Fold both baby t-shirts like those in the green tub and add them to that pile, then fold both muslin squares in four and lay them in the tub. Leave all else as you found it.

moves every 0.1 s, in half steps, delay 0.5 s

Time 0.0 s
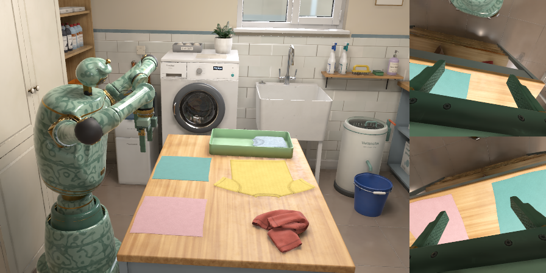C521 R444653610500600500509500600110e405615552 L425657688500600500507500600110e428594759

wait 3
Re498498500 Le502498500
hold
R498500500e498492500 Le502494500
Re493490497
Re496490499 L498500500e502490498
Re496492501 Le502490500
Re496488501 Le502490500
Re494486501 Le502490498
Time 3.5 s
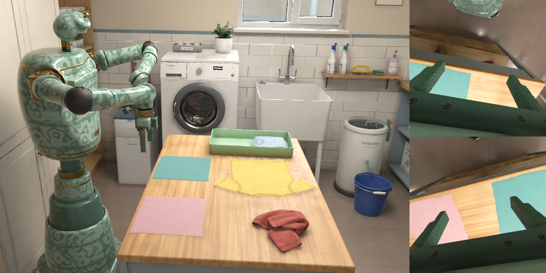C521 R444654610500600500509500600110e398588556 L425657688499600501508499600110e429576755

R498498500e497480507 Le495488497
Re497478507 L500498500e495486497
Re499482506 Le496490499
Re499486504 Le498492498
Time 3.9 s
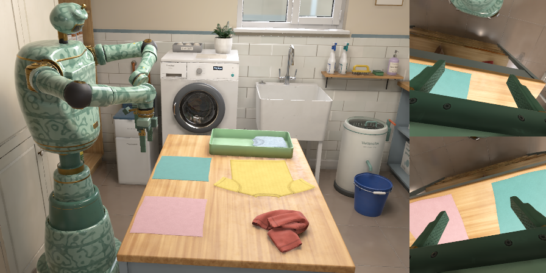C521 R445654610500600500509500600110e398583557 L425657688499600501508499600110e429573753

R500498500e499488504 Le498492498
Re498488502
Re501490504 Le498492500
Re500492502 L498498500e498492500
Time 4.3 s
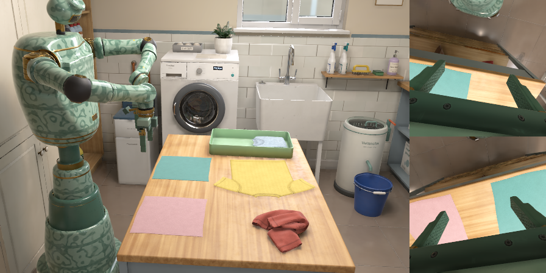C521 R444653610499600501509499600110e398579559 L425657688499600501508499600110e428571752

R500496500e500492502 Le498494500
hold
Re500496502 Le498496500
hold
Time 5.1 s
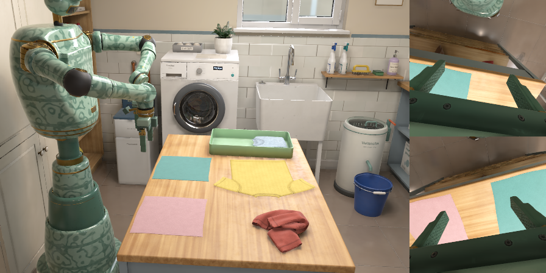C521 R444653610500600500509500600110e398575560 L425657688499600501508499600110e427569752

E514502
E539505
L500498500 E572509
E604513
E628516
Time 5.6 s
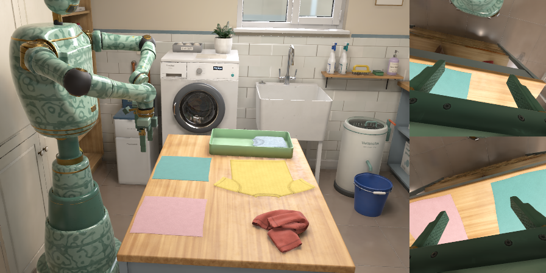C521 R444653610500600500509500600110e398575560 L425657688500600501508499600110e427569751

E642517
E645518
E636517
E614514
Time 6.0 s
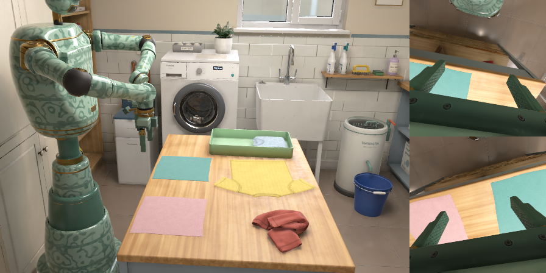C521 R444653610500600501509500600110e398575560 L425657688500600501508499600110e427569751

E583510
E548506
hold
hold
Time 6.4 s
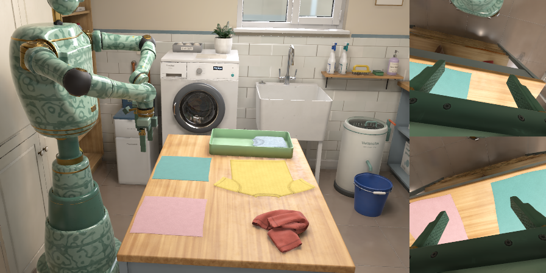C521 R444653610500600501509500600110e398575560 L425657688500600501508499600110e427569751

hold
hold
hold
hold
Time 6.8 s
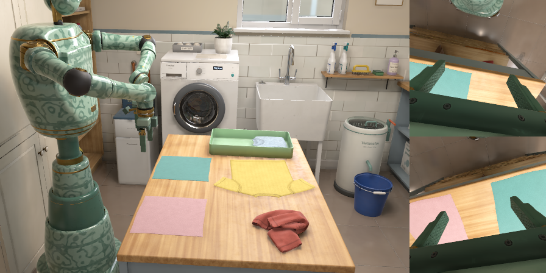C521 R444653610500600501509500600110e398575560 L425657688500600501508499600110e427569751

E497500
E482501
E454502
E420504
E390505
E369506
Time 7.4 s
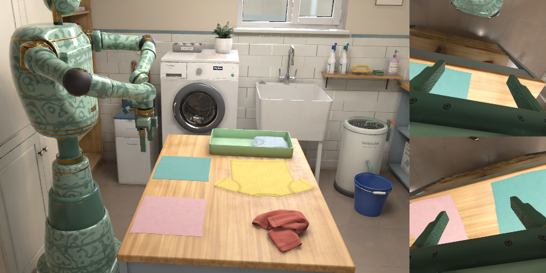C521 R444653610500600501509500600110e398575560 L425657688500600501508499600110e427569751

E359507
E363507
E379506
E408504
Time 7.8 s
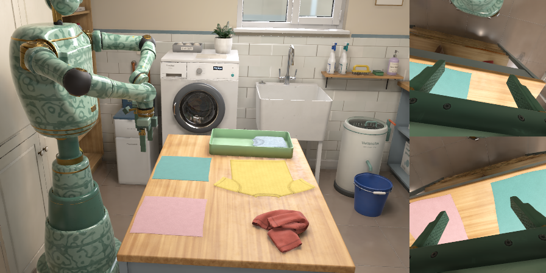C521 R444653610500600501509500600110e398575560 L425657688500600501508499600110e427569751

E444502
hold
hold
hold
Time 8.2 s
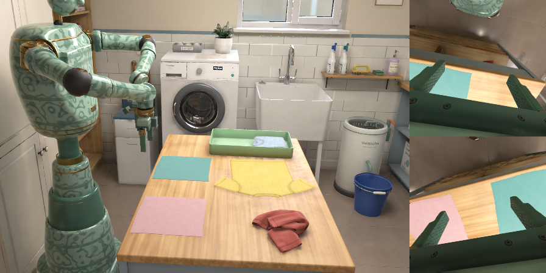C521 R444653610500600501509500600110e398575560 L425657688500600501508499600110e427569751

hold
hold
hold
hold
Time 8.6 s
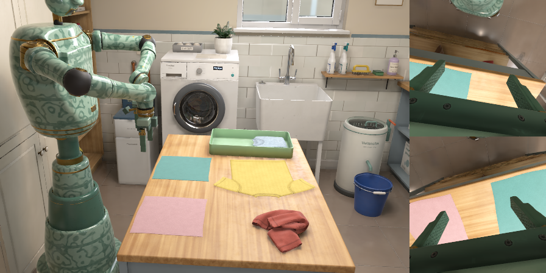C521 R444653610500600501509500600110e398575560 L425657688500600501508499600110e427569751

B501504500
B502511500
B502519500
L500500506498498500500 B503528500
B505535500
B506542500
B506547500
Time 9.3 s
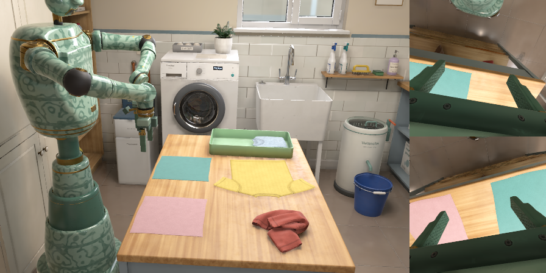C521 R445653611500600501509499600110e398575562 L426657688500600501508499600110e428569754

B507554499
B508557500
B508560500
B508561500
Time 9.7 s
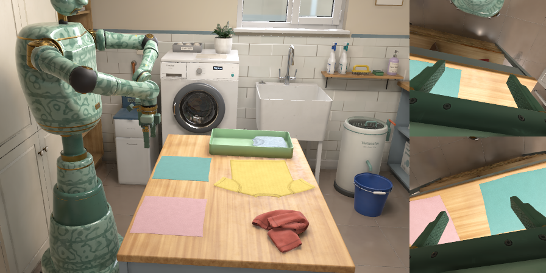C521 R447653624500600501509499600110e401575577 L428657702500600500507500600110e431569769

B509561500
B509561500
B508558500
B507555499
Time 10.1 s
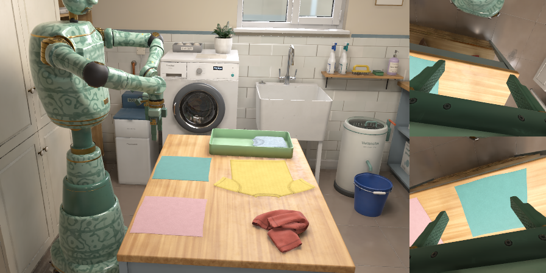C521 R453653651500600501509499600110e406575602 L434657729500600500507500600110e436569793

B507552499
B506545500
B505539500
B504532500
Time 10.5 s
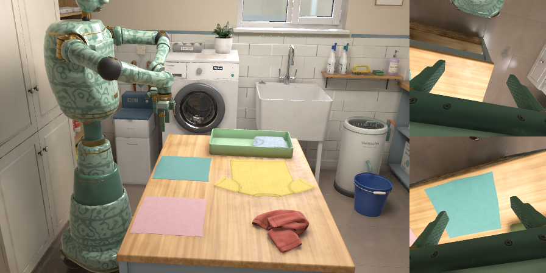C521 R459653675500600500509500600110e412575628 L440657753499600500507500600110e442569820

B503523500
B502515500
B501508500
B501505496
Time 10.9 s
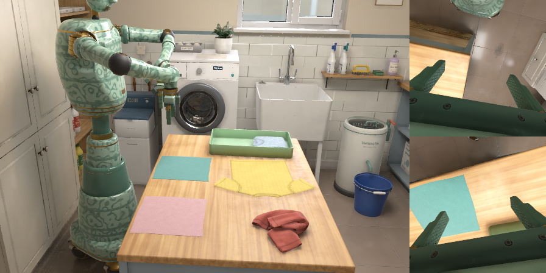C521 R463653696500600500509500600110e417575648 L444657774499600500507500600110e446569840

B500508486
B500515475
B501523465
B501529455
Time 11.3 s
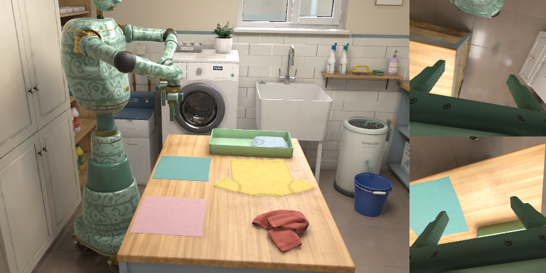C521 R465653705500600500509500600110e418575655 L446657783499600500507500600110e448569847

B502535445
B502540438
B502544432
B503547427
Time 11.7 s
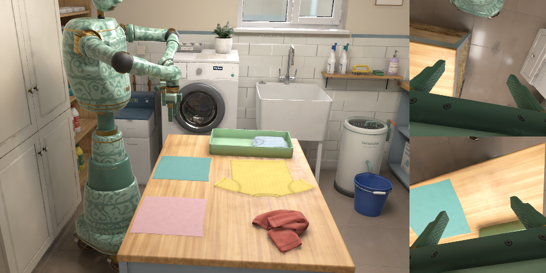C521 R462653704500600501515499599110e411575658 L447657783500600501513499599110e454569847

B504549425
B504549424
B503548425
B503547427
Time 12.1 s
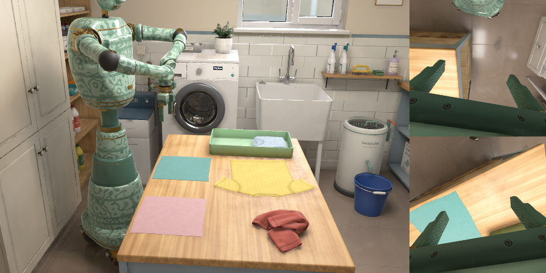C521 R452653703500600501532499595110e392575668 L451657784500600501530500595110e470569845

B503545432
B502542437
B502536444
B501530453
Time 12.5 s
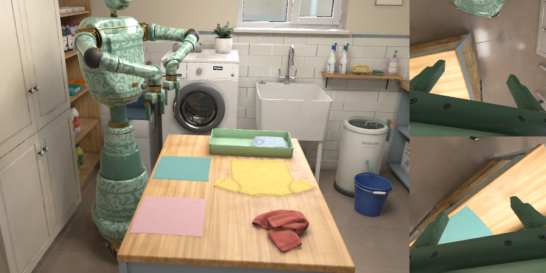C521 R438653705500600501553500585110e371575684 L457657783500600501551500586110e489569839

B501524463
B501517474
B500510485
hold
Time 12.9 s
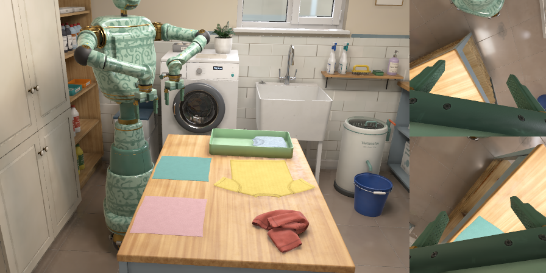C521 R427653710500600500569500572110e358575701 L461657782500600501568500574110e503569830

hold
hold
hold
hold
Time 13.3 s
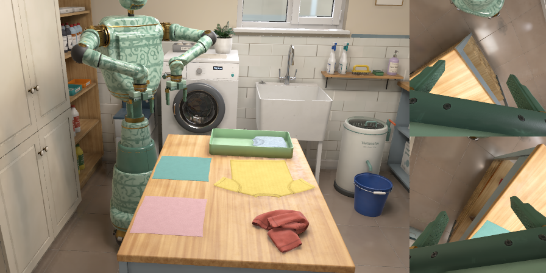C521 R422653712500600501576500565110e353575710 L463657781500600501575500566110e509569826

hold
hold
hold
B500503495
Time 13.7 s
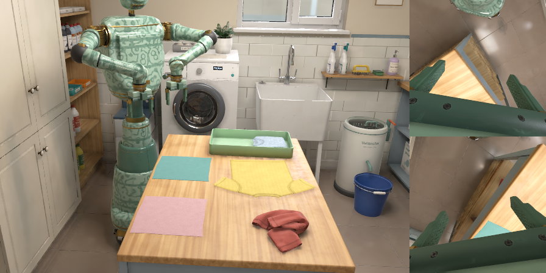C521 R421653712500600501576499565110e353575710 L463657781500600501575500566110e509569826

B500509486
B500517475
B501524464
B502531453
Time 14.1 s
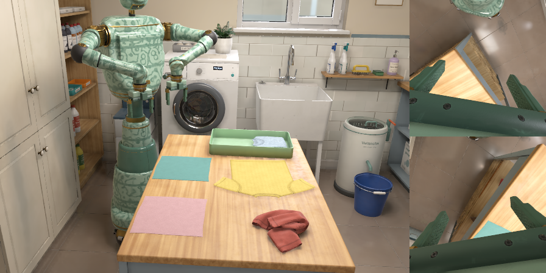C521 R422653712500600501576500565110e353575710 L463657781500600501575500566110e509569826

B502536445
B502541437
B502546431
B503549426
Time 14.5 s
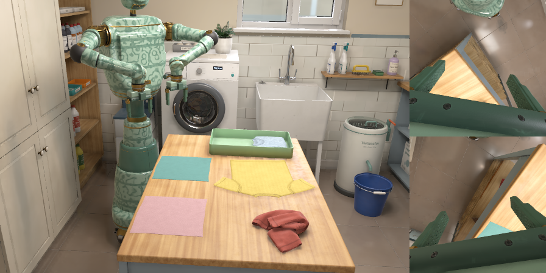C521 R419653714500600501580499560110e350575718 L464657780500600501579499562110e514569821

B504550423
B504549425
B503550425
B503548427
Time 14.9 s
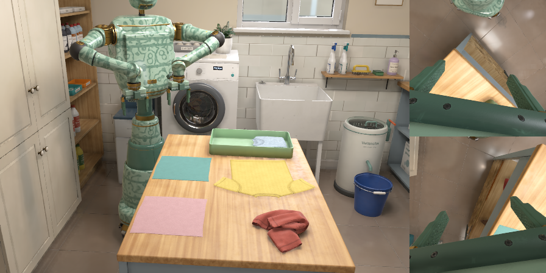C521 R411653721500600501589499545110e343575738 L467657778500600501588500547110e524569809

B503545431
B502540439
B502535447
B501529456
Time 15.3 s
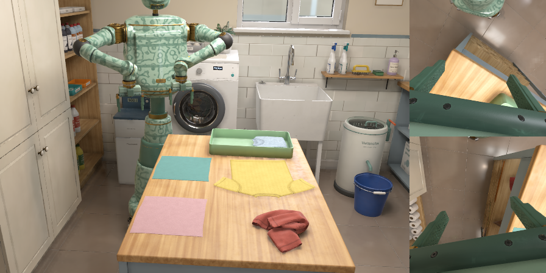C521 R403653732500600500597499523110e341575764 L471657775500600501597500525110e533569791

B500523466
B500516477
B500508488
B500503496
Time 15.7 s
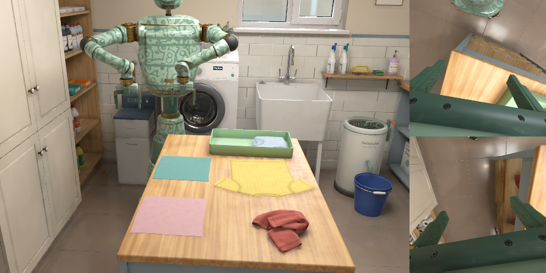C521 R399653743500600500600500503110e344575786 L474657771500600501600500505110e538569775

B500504500
B500509501
B500514501
B500518500
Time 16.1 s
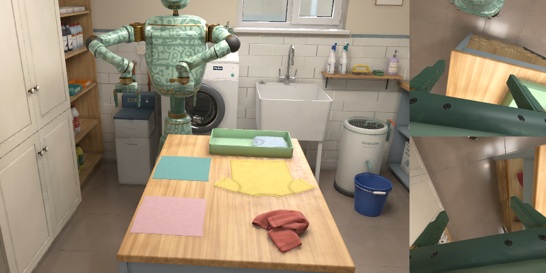C521 R397653748500600500600500494110e346575794 L475657769500600500600500495110e539569769

B500522500
B500527500
B500531500
B500534500
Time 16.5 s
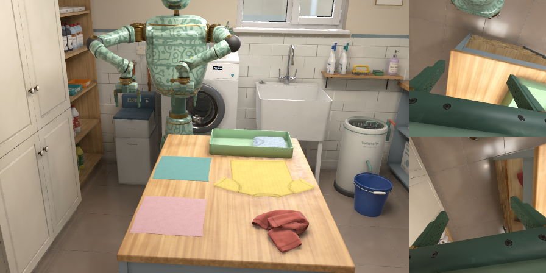C521 R399653748501600500600499493110e350575794 L477657769501600501600499495110e542569768

B500539500
B500542500
B500545500
B500549500
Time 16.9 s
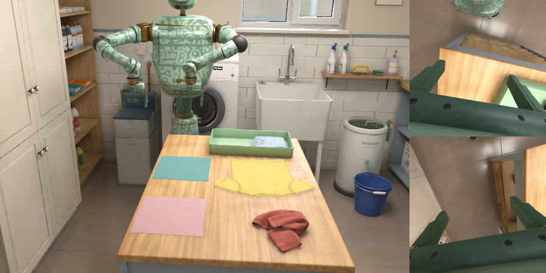C521 R412653747501600500600499493110e362575793 L490657768501600501600499495110e554569768

B500552500
B500553500
B500555500
B500558500
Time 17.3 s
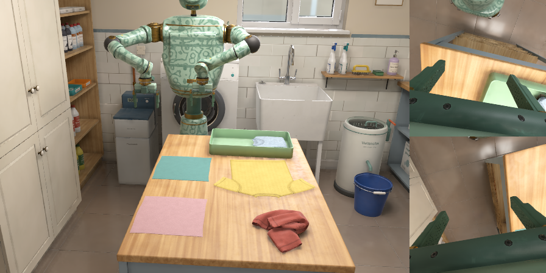C521 R428653746501600500600499493110e380575792 L506657767500600500600500495110e572569767

B500559500
B500561500
B500561500
B500561500
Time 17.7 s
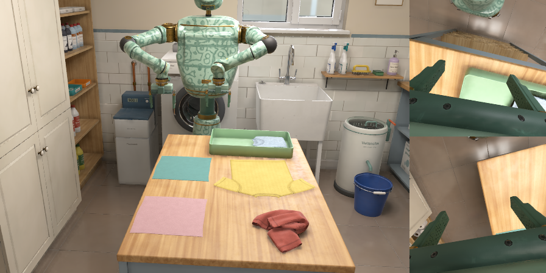C521 R451653745501600500600499493110e404575791 L529657766500600500600500495110e596569765

B500561500
B500562500
B500561500
B500560500
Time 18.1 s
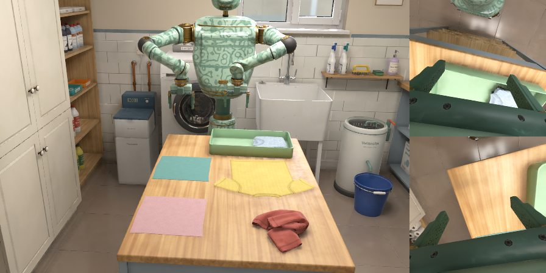C521 R478653743501600500600499493110e431575789 L556657764500600501600500495110e623569764

B500558500
B500557500
B500554500
B500552500
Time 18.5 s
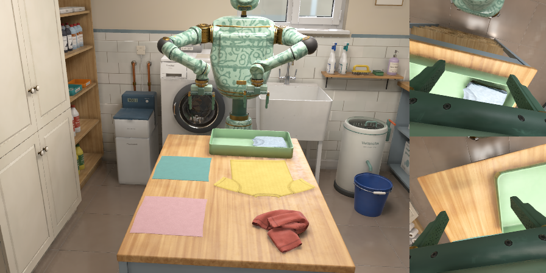C521 R505653742501600500600500493110e458575787 L583657762500600501600500495110e650569762

B500551500
B500548500
B500544500
B500541500
